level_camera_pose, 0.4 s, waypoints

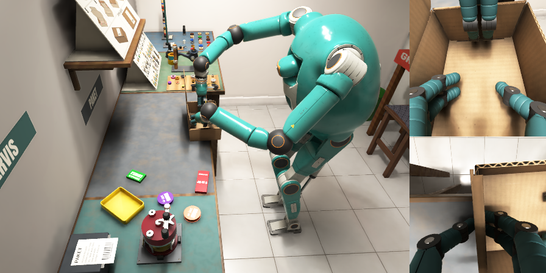R -15 811 1216, 0 100 -4, 9 -4 -100, 4, tips 0 -9 143, 12 12 145, -12 12 145. L -10 815 1101, -13 73 68, 99 12 6, 51, tips 0 35 146, 12 -33 146, -12 -33 147. Base. Camera 838, 0 63 77, 100 0 0
R496703554500600496509496400004t500500500i500500500m500500500 L498704525487573568599512506051t500500500i500500500m500500500 B500500500

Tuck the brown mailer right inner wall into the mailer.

R496703555501599485509485402000t500516492i500486494m500484493 L498705525487573566599513506051t500500501
